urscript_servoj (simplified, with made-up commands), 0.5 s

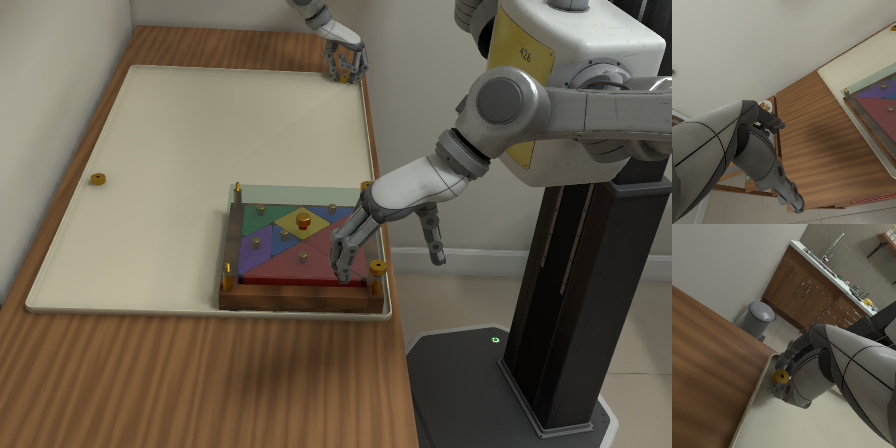R joints 79 109 -115 103 -68 89 13, 270 -550 21, -1 0 -100, -97 25 1, 18, tips 16 34 133, 26 68 135, 7 69 134, -10 44 68. L joints 50 121 -44 141 84 -50 53, 472 422 234, 0 0 -100, -100 0 0, 104, tips 9 10 133, 25 -112 135, 6 -113 135, -11 -113 131. Torso joints 627. Base. Camera 750 1144 810, -23 -79 -57, -97 24 6
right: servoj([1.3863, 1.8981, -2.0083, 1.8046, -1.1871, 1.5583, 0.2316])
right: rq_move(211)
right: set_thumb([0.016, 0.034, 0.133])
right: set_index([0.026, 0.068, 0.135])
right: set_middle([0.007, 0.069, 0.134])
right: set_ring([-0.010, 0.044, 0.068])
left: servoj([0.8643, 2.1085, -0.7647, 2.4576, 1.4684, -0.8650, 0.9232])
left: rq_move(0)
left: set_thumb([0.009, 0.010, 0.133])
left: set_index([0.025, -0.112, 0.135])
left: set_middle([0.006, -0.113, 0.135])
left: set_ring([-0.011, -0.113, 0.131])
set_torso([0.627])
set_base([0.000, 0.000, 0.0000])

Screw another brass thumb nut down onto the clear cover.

right: servoj([1.3981, 1.9165, -1.9889, 1.8121, -1.1875, 1.5914, 0.2353])
right: rq_move(248)
right: set_thumb([0.017, 0.057, 0.125])
right: set_index([0.024, 0.056, 0.131])
right: set_middle([0.006, 0.057, 0.129])
right: set_ring([-0.010, 0.044, 0.062])
set_base([0.000, 0.000, -0.0002])
